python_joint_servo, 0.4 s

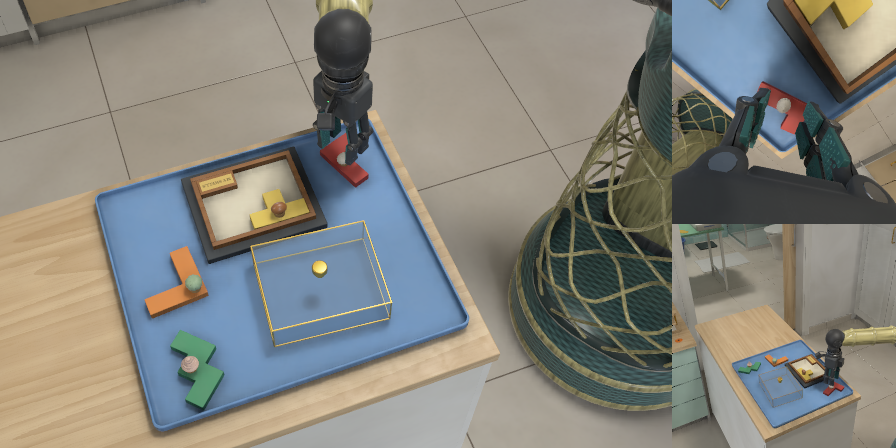R joints 142 87 42 122 94 91 37, 542 -498 902, 1 1 -100, -4 -100 -1, 46. Torso joints 549. Camera 1276 27 2034, -44 -32 -84, -59 81 0
arm.servo_j([2.470, 1.518, 0.725, 2.134, 1.639, 1.583, 0.640])
arm.gripper.move(0.046)
torso.move(0.549)

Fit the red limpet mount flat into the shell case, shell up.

arm.servo_j([2.459, 1.519, 0.716, 2.135, 1.629, 1.567, 0.646])
